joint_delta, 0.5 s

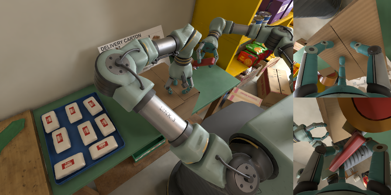R joints 93 41 -95 74 -54 102 -82, 490 -120 213, -42 80 -42, -43 -59 -69, 58, tips 0 -4 141, 41 31 147, -49 27 146. L joints 120 29 -102 116 -95 99 144, 399 96 219, 0 0 -100, -4 100 0, 50, tips 0 33 147, 29 -16 147, -29 -16 147. Torso joints 273. Base. Camera 55 432 733, 55 -30 -78, -49 -87 -2

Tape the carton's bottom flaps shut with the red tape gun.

R526504583567706290748485t500515490i495480498m508488499 L498501495503498494502501t500499500i501501501m498499501 B500500500
